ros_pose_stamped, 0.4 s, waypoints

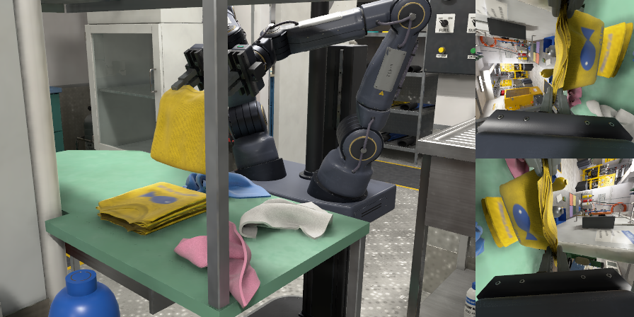R 451 -68 1130, 88 3 -47, 47 1 89, 7. L 446 68 1130, 88 2 -47, -47 -2 -88, 7. Base. Camera 1209 834 1267, -71 -66 -26, -68 73 0
right_pose: {position: {x: 0.4512, y: -0.0681, z: 1.1296}, orientation: {x: 0.596, y: 0.614, z: 0.371, w: 0.360}}
right_gripper: {position: 0.0074}
left_pose: {position: {x: 0.4463, y: 0.0676, z: 1.1295}, orientation: {x: -0.615, y: 0.597, z: -0.360, w: 0.367}}
left_gripper: {position: 0.0074}
base: {forward: 0.0000, left: 0.0000, turn_left: 0.000}

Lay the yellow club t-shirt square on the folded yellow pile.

right_pose: {position: {x: 0.4494, y: -0.0701, z: 1.1303}, orientation: {x: 0.596, y: 0.614, z: 0.372, w: 0.360}}
right_gripper: {position: 0.0068}
left_pose: {position: {x: 0.4444, y: 0.0657, z: 1.1305}, orientation: {x: -0.615, y: 0.597, z: -0.360, w: 0.368}}
left_gripper: {position: 0.0072}
base: {forward: 0.0063, left: 0.0073, turn_left: 0.000}
